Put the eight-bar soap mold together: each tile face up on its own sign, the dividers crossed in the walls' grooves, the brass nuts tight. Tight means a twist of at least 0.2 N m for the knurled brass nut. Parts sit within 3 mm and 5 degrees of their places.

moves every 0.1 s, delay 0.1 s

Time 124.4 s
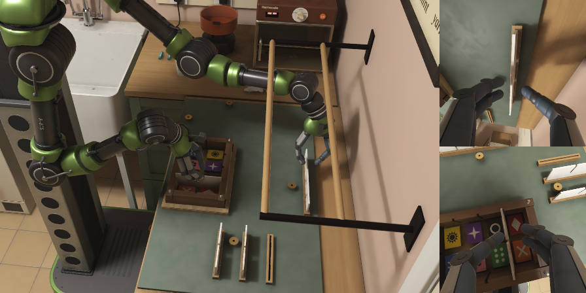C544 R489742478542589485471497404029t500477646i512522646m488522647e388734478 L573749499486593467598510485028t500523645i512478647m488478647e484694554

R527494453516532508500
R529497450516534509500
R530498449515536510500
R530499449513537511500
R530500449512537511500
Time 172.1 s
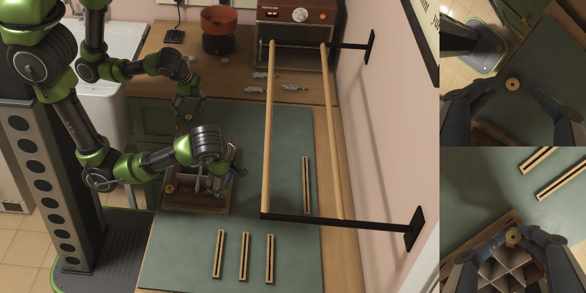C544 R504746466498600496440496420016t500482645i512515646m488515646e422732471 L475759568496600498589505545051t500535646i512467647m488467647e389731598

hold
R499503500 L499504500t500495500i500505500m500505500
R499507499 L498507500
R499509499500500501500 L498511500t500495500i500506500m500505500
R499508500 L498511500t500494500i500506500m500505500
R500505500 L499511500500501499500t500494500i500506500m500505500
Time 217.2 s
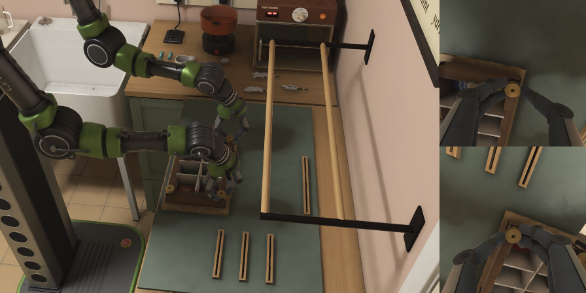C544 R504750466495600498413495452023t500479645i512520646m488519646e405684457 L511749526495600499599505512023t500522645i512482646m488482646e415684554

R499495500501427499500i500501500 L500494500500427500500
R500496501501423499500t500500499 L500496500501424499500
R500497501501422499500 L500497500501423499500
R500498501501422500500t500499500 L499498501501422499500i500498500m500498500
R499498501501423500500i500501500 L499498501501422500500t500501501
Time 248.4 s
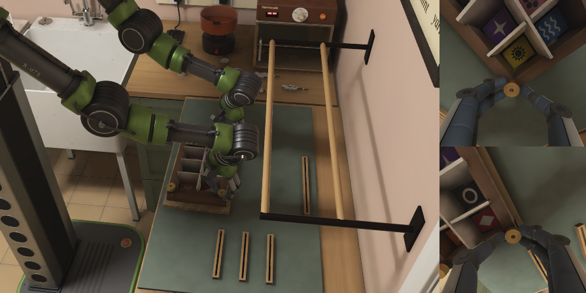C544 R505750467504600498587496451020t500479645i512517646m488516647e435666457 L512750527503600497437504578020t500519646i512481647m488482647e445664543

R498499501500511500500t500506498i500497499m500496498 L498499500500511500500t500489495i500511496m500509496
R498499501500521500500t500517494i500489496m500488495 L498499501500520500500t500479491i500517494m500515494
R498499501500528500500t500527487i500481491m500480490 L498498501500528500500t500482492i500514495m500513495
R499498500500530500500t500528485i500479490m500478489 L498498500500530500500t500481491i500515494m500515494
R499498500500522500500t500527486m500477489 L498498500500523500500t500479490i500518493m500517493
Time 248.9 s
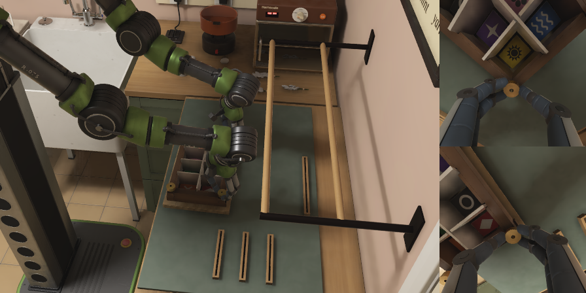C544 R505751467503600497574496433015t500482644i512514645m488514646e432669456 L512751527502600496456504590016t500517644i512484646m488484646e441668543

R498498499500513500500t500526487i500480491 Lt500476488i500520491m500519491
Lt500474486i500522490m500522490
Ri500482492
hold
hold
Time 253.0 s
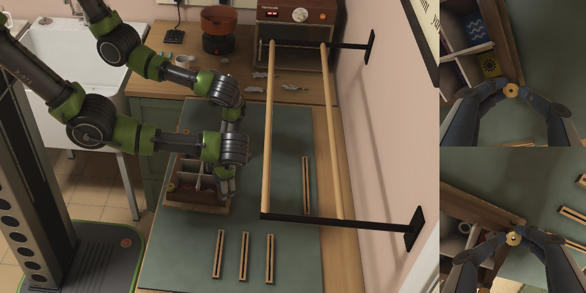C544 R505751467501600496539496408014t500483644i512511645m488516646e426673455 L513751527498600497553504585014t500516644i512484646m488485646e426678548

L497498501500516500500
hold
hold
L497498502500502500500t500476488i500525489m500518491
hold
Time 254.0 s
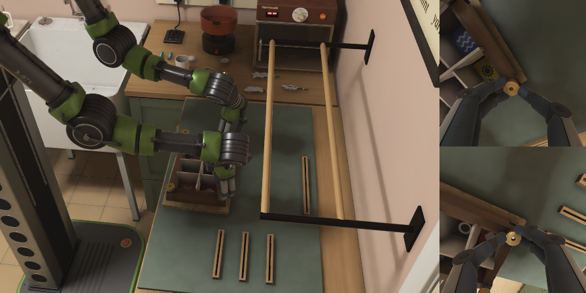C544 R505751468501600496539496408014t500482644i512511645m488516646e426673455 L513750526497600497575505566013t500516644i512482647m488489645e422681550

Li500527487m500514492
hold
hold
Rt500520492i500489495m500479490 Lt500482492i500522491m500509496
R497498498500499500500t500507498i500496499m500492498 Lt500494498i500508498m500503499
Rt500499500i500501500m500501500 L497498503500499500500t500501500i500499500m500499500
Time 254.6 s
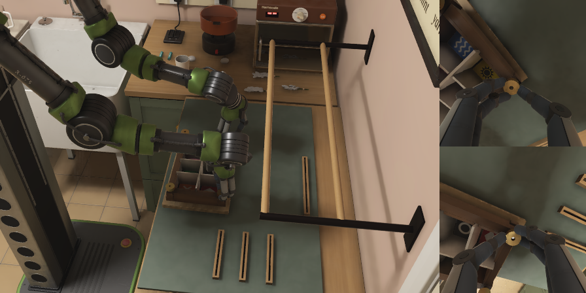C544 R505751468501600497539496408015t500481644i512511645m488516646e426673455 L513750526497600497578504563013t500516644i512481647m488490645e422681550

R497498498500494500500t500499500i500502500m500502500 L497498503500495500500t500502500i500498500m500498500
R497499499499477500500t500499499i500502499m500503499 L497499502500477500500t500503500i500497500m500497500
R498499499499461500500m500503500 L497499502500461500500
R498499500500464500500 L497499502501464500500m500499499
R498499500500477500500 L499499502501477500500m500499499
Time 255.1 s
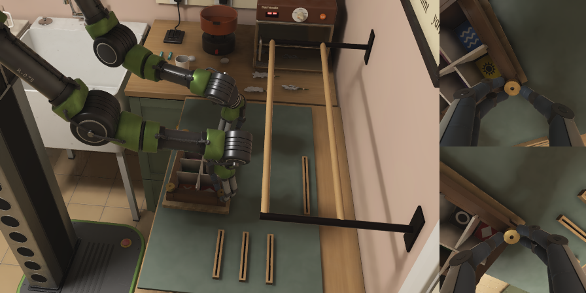C544 R505750467503600497566496425022t500478644i512515645m488519646e431669456 L513750527498600496555505584021t500520644i512478647m488486645e425679548

hold
R498498500500497500500 Lm500501499
Lt500498500m500502499
hold
Rt500497501i500503501m500495500 L498499501t500499501i500507499m500496502
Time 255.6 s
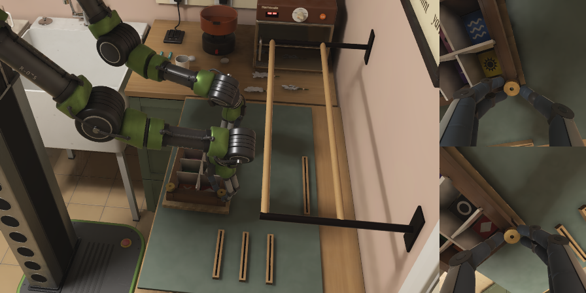C544 R504750467503600497572496430023t500478644i512515645m488520646e432669456 L513750527498600497548504588021t500519644i512477647m488484644e427678547

R497499501 L497499501t500504501
Rm500495500 Li500507499
R496499501i500502501m500495500 Lt500497499i500504498m500502499
Rt500499501m500495500 Lt500484495i500511496m500511497
Rt500505499i500497499m500496498 L499499501500501500500t500474489i500519492m500519493
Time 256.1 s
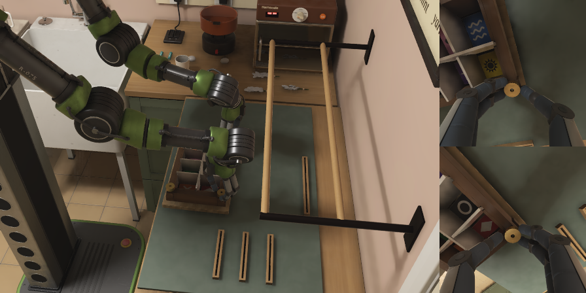C544 R504750467503600497572496430025t500475645i512519646m488514647e432669456 L512750527498600497548504588018t500519644i512484646m488483646e426678547

R499499501500505500500t500517494i500488495m500488494 L499499500500508500500t500479490i500517493m500515494
R500499501500514500500t500526488i500480492m500480490 L500499500499521500500t500481492i500516494m500514495
R499498501500522500500t500524488i500479491m500478489 L499498499499533500500
R499498501500527500500t500524489i500479492m500477490 L499498500500540499500
R499498501500529500500m500477489 L498499501500535499500t500479491i500519492m500514495
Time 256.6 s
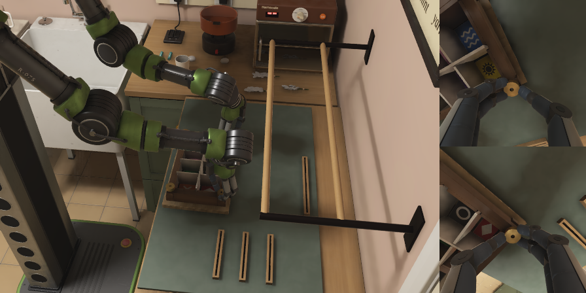C544 R504751467502600496557496418015t500482643i512514645m488513646e429671455 L512750527496600497571505570015t500517644i512484646m488486645e422680550

R498498501500529500500 L498499501500523499500t500476488i500522490m500516493
R498498501500524499500 Lt500474487i500524489m500518492
R499498501500516499500
R499498501
hold
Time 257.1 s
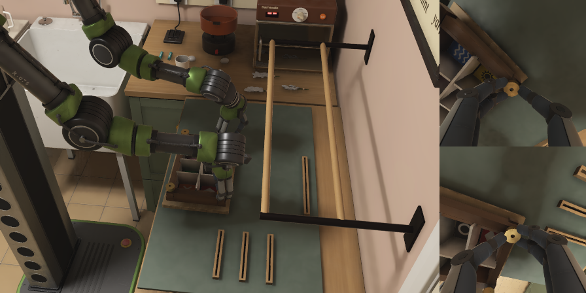C544 R504751467501600496531496405014t500482643i512514646m488512646e424675455 L513750527497600498584504554015t500517644i512483646m488486645e420682551

hold
hold
R499498501500509500500 L498499501500508500500
R499498501500515500500 L498499501500514500500
R499498501501515500500 L498499501500514500500
hold
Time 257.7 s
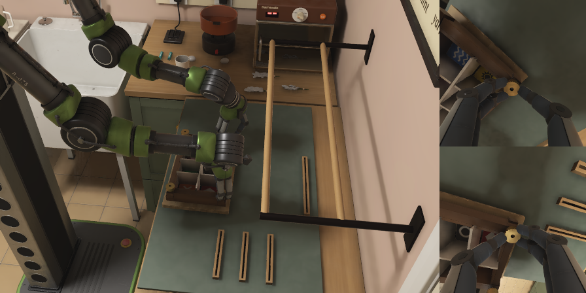C544 R504751467501600496522496402014t500482643i512514646m488512646e422676455 L513750527496600498588504547014t500516644i512483646m488487645e419682552

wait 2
Li500525488m500514493
hold
Rt500512496i500489496m500489496 Lt500486494i500513495m500507497
Rt500499500i500499500m500499500 Lt500499500i500501500m500500501
R499498500499499500500t500499500i500501500m500501500 L498499502500497500500t500501500i500499500m500499500
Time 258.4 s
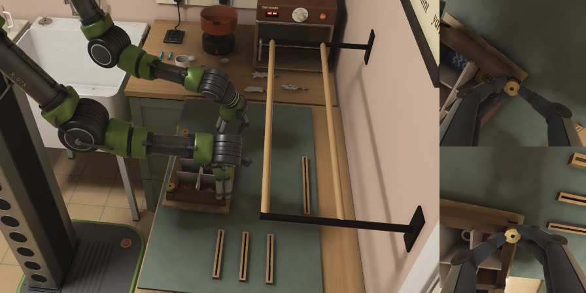C544 R504750467501600496517496402016t500480643i512515646m488513647e421676455 L513750527496600498591504542015t500517644i512482647m488487645e418683552

R499498501499496500500t500498500i500503500m500502500 L498498502500492500500t500503500i500498500m500498500
R498497501499482500500t500498499i500503499m500502499 L497497502500477500500t500503500i500497500m500497500
R498494500500460500500 L498495502500456500500
R498493500500440500500i500501500 L498494502500438500500t500502499m500498499
R498495500500428500500t500502500m500501500 L499495502501428500500
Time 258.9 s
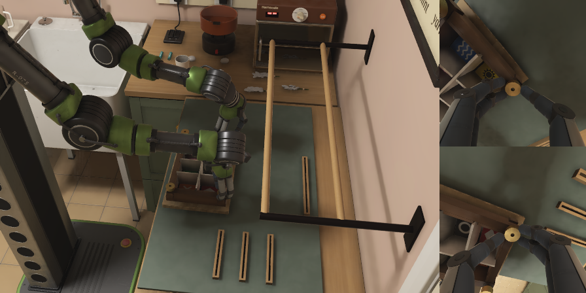C544 R504749467503600496551495414022t500477643i512518645m488515646e427673455 L512749527497600496566505575023t500522644i512478647m488484645e423680550

R498497500500424501500t500502501i500503500m500507500 L499496501501424500500
R498499500500423501500t500500502i500504501m500507501 L499497501501423501500t500500501i500499500m500496501
R497499501500423502500t500498502 L498498501501422501500t500501502m500495502
R497498501500423501500 L498498502501422501500
R497498501500423501500 L497498502501423501500t500501501
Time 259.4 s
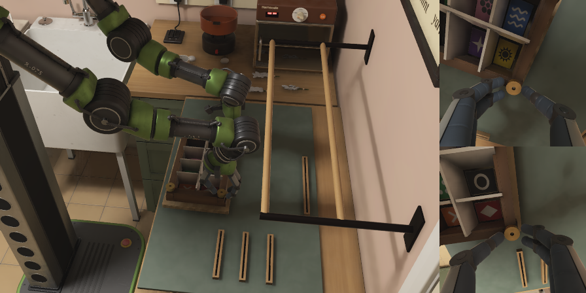C544 R504749467505600500600495505028t500477645i512522647m488522647e436665461 L512749527502600495465505593028t500523645i512478647m488479646e439670544

R497497500499423501500m500501500 L497497501501423501500m500498500
R498497499499422501500 L497497501500423501500
R498498499499422500500t500499501 L498498501500423501500
R498498499499422500500 L498498501500422501500t500501500
R498499499498423500500 L498498500500422501500
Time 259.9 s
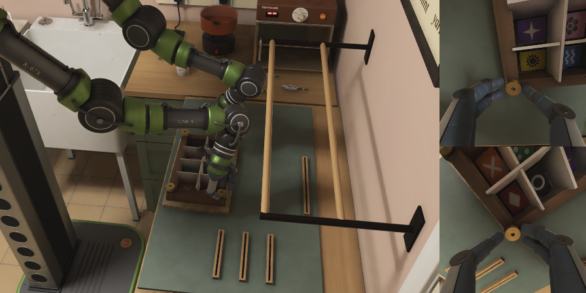C544 R504749467502600505541494591030t500476646i512522647m488523647e427672466 L512749527505600500401505511029t500524645i512477647m488477646e448663548

R498498499498423500500 L498498500500422500500
R498499499499423499500 L497499500499423501500
R499498500499422499500 L498499500499423500500
R499497500499422499500 L498498499499422500500
R500494500499424499500 L498498499499423500500
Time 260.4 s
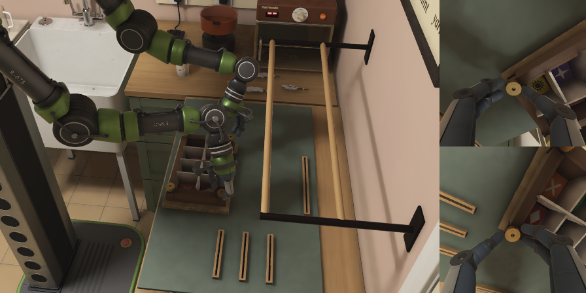C544 R504748467496600504437495577030t500476646i512522647m488523647e410682463 L512749527503600505445506417030t500524645i512477647m488477646e437673555

R500490499500426499500 L498498499499426500500
R502487499500436498500 L499499499499427500500
R504485498500458498500 L499497499499426499500
R504486498500479498500 L499495499499425499500
L499491499499427499500
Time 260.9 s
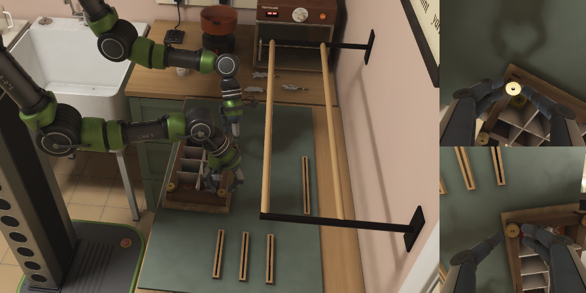C544 R505744467496600500401496511030t500476646i512522647m488523647e404684459 L512748527497600505546506411030t500524645i512477647m488477646e421682558

L500487499499433498500
L500485498499454498500
R499498500 L500485497499475498500
L498490498
hold
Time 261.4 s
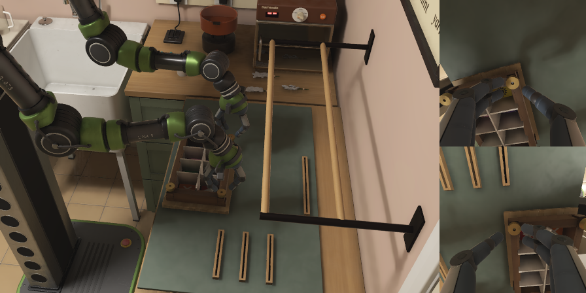C544 R505743467496600501400496509030t500476646i512522647m488523647e404684459 L512743526496600502589504454030t500524645i512477647m488477646e415684557

hold
hold
L499499500
B495500500
B484502499
B469503498
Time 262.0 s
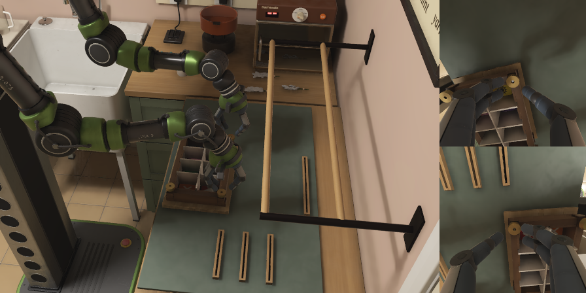C544 R505743467496600501401496509030t500476646i512522647m488523647e401684460 L511743526496600502589504454030t500524645i512477647m488477646e412684558

B455504497
B446505496
B444506496
B447505497
B456504497
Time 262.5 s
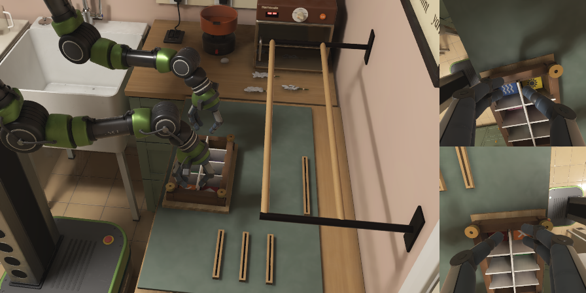C544 R477742471497600500401497510030t500476646i512522647m488523647e373685465 L484742530497600502588503453030t500524645i512477647m488477646e386685563

B470503498
B486501499
hold
hold
hold
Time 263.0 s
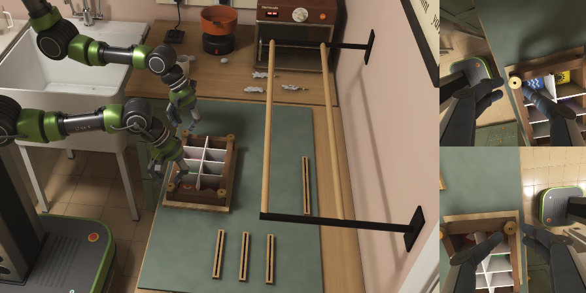C544 R467743472496600500401496511030t500476646i512522647m488523647e366684466 L475743532497600502588504453030t500524645i512477647m488477646e379684564

hold
hold
hold
hold
hold
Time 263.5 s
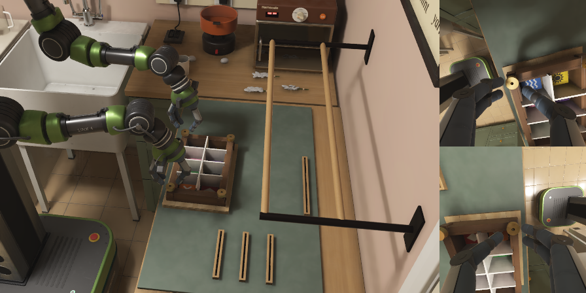C544 R467742472496600500401496511030t500476646i512522647m488523647e365685466 L474742532497600502588504453030t500524645i512477647m488477646e378685564

hold
hold
hold
hold
R498504500500499500500 L497504500500499500500t500499500
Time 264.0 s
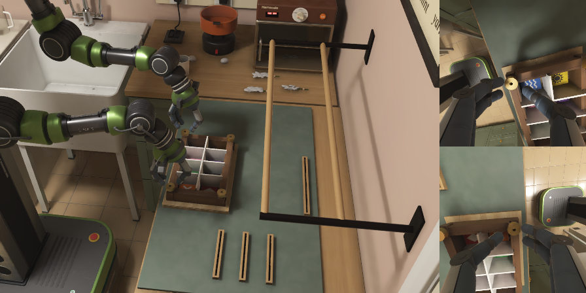C544 R468743472496600501401496511030t500476646i512522647m488523647e365684466 L475743532496600502588504453030t500524645i512477647m488477646e378684564

R498510500500498500500 L498510500500498500500
R499515500500498500500 L499515500
R500516500500498500500 L500516500500498499500
R500514500 L499513500
R499510500 L499510500
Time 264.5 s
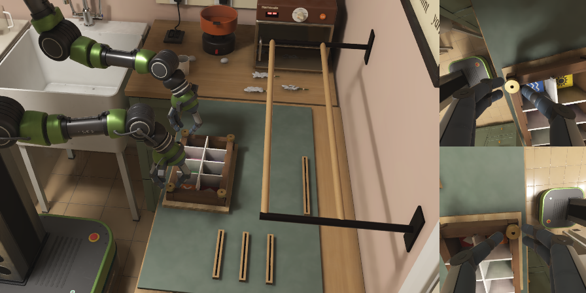C544 R467747472496600500400496509030t500476646i512522647m488523647e366684466 L475748532497600502589504455029t500523645i512477647m488477646e378684564

R498506500 L498506500
hold
hold
hold
hold
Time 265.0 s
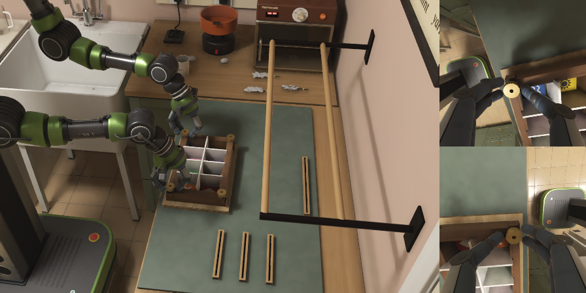C544 R467750472496600500400496508030t500476646i512522647m488523647e366684466 L475750532497600502589504455029t500523645i512477647m488477646e378684564

hold
Rt500505500i500496500m500496500 Lt500496500i500505499m500504500
R498499501500502499500t500506500i500495500m500495500 L498499500500502500500t500495500i500506499m500505500
R498499501500506499500t500506500i500495500m500495500 L498499500500506500500t500495500i500506500
R497500501500513500500t500502500i500499500m500499500 L497499500500513500500t500496500m500505500
R498500500500525500500t500506498i500496499m500496499 L498499500500525501500t500497499i500502499m500502499
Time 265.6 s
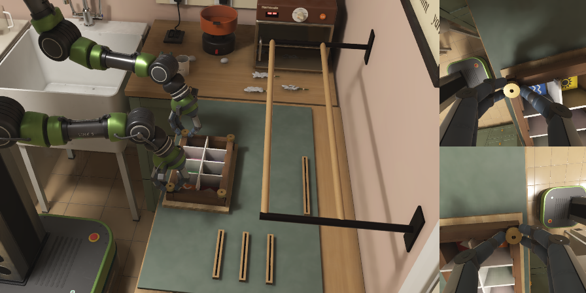C544 R467750472496600501401496514020t500481646i512518647m488518647e366684466 L474750531497600502587504450020t500519646i512482647m488482647e378684564

R498500500500538500500t500510496i500494498m500494498 L498500500500538501500t500493497i500505498m500504498
R498500499500549500500t500513495i500492497m500492497 L498500500500549500500t500491496i500506497m500505498
R498499499499556500500t500513495i500491497m500492497 L498499500500556500500t500491497
R497499499499562500500 L497499500499561500500t500490496i500506497m500505498
R497499500499566500500i500492497m500493498 L497498500499566500500t500489496i500507498m500506498
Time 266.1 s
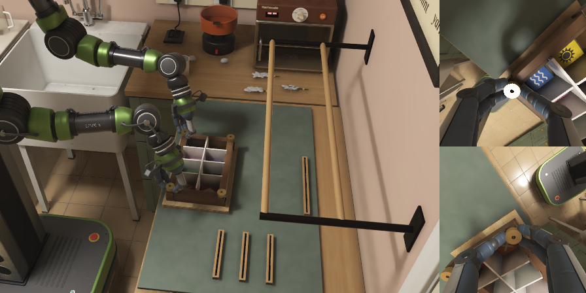C544 R467750472497600504431495572017t500482645i512516646m488516646e371682469 L474750531498600505538505407017t500518645i512484646m488484645e384682565

R497498500499570500500 L497498500499569500500
R497498500499572500500m500494498 L498498500499572500500t500489496i500508498
R497498500499573501500 L498498501499573501500
R497498501499574501500 L498498501499574501500
R497498501500573501500 L498498501500573501500
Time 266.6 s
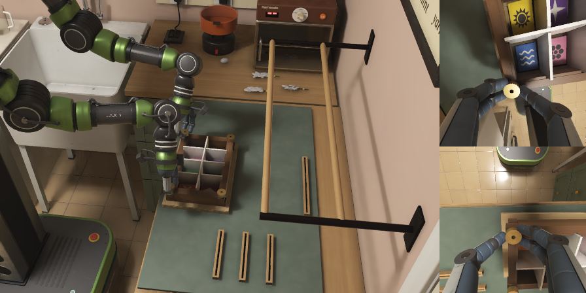C544 R467750472502600504524495597017t500482645i512516646m488516646e386673473 L474750531503600504442505419016t500518645i512484646m488484645e400674562

R497498501500573501500 L498498501500572501500
R497498501500572501500 L498498501500571501500
R497498502500571502500 L498498501500571501500
R497498502501570502500 L498498501501570500500
R498498502501570501500 L499498501501570500500
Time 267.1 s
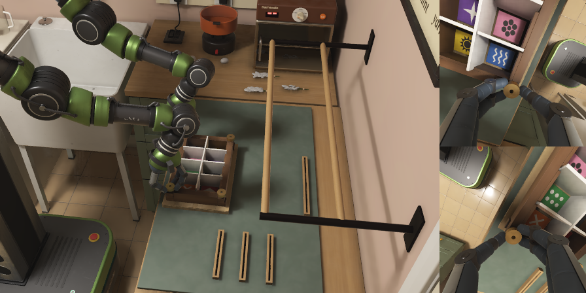C544 R466750472504600500595496532017t500482645i512516646m488516646e400663470 L474750532504600499400504506016t500517645i512484646m488484646e410664555

R498498502501571500500 L499498501501570500500
R499498502501571500500 L499498501501571500500
R499498502502571500500 L499498500501571500500
R499498502502571500500 L499498500501572499500
R500498502502572500500 L499498500501573499500
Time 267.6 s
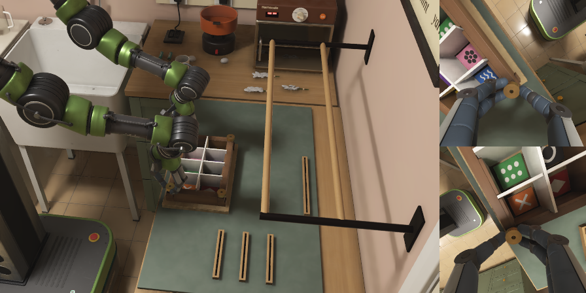C544 R466750472503600496578495438017t500482645i512516646m488516646e395667464 L474750532501600495450505587016t500517645i512484646m488484646e405667550

R500498502501573499500 L499498500501573499500
R500498501501574499500 L500498500501574498500
R500498501501574499500 L500498499501574498500
R500498500501573499500 L499498499501574498500
R500498500501571499500 L499498499501573498500
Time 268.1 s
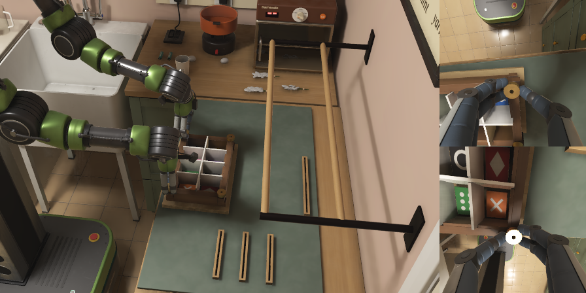C544 R467750473499600495486495401017t500483645i512516646m488516646e379678462 L474750532496600495549506587016t500518645i512484646m488484646e390678554

R500498500501568499500 L499498499501569498500
R500498500501564498500 L499498499500565497500
R499498500501560498500 L499498499499560498500
R499498500500555498500 L499498499499555498500
R499498500500545499500 L499498499499546498500
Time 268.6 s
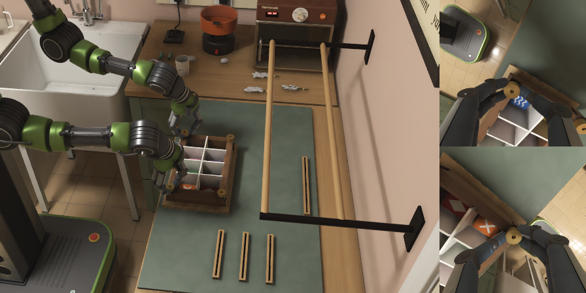C544 R467750472496600498413496450017t500483645i512516646m488516646e367684464 L474750532494600500599506515016t500518645i512484646m488484646e379684561

R499498500500535499500 L500498500499535497500
R499498500500521499500 L499498500499522498500
R499498500500511499500
hold
hold
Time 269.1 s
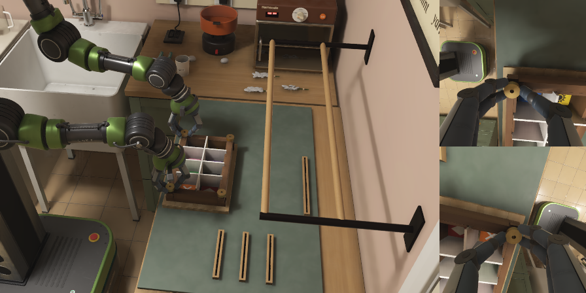C544 R467750472497600499402497480017t500483645i512517646m488516646e365685465 L474750532495600501598505483016t500518645i512484646m488484646e378684563

hold
hold
hold
L499498500500500499500
R498497500
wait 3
Rt500506498i500496499m500496499 Lt500494498i500504498m500503499
R498497501500497500500t500501500i500499500m500499500 L499498500500497500500t500501500i500501500m500501500
R498497501500484500500t500499500i500501500m500501500 L499497501500484500500t500502500i500499500m500499500
R498497501500468500500t500498500i500503500m500503500 L499497501500469500500t500503500i500497500m500497500
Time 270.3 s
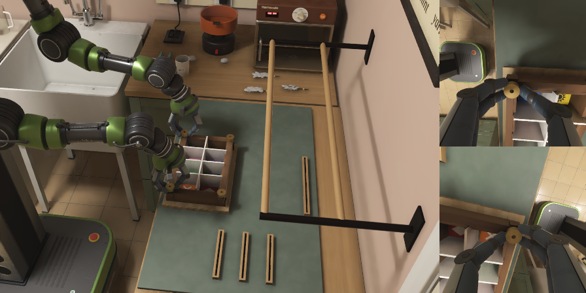C544 R467750472497600499403497478019t500481646i512517646m488516646e365685465 L474750532496600501599504485019t500519645i512483646m488483646e378684562

R498495501500450501500t500497500i500504500m500504500 L499495501500450500500t500502500i500497500m500497500
R498494501500436500500 L499493501500436500500
R499494501500427500500t500499499i500501500 L500494500500428499500
R500495501501424499500 L501496500501424499500
R500497501501423500500t500499500m500501500 L500498500501423499500
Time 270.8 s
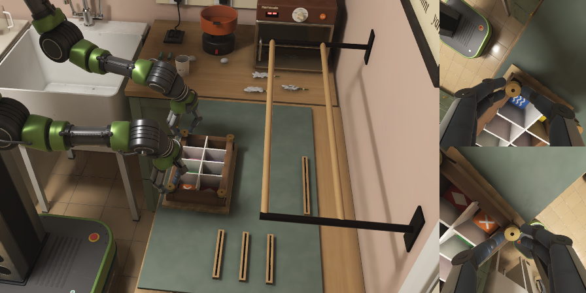C544 R466748472497600496446495416026t500478645i512521646m488520646e373681462 L474749532495600497581506558024t500522645i512481646m488480646e384681557

R499498501501422500500i500501500m500501500 L500498501501422499500
R499498501501422500500m500502500 L499498501501422500500i500498500m500499500
R498498501501422501500 L498498502501422500500
R498498501501423501500 L498498502501423501500
R497498501501423501500 L497498502501423501500
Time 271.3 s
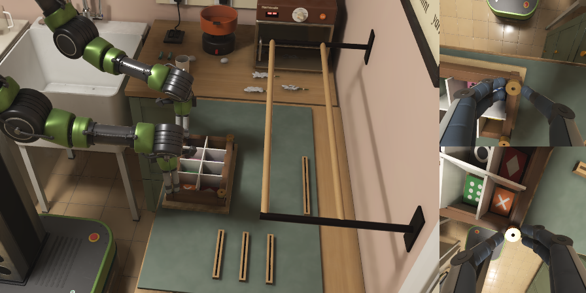C544 R467748472503600496551495414028t500477646i512522647m488522646e391671462 L474749531501600495485505599026t500522645i512479646m488480646e400671551

R497498500500423501500 L498498501501423501500
R497498501500422501500 L497498501501422501500
R497498501500422501500 L497498501500422501500
R497498501500422501500 L497497501500422501500
R498498500499423501500 L498497500500423501500
